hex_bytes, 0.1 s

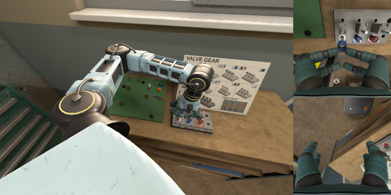R 416 260 -77, 0 100 0, -63 0 78, 112, tips 19 -66 131, 19 66 131, -19 66 131, -19 -66 131. L 165 437 259, 0 100 0, 98 0 -19, 11, tips 19 13 109, 19 -14 109, -19 -9 107, -19 10 107. Base. Head 51 50. Camera 565, 0 77 64, 100 0 0

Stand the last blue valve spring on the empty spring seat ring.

8008008008008008000008008008008008008008008008008008008007FF800860800800800FFF800800800800800800800800800800800800800800800800800
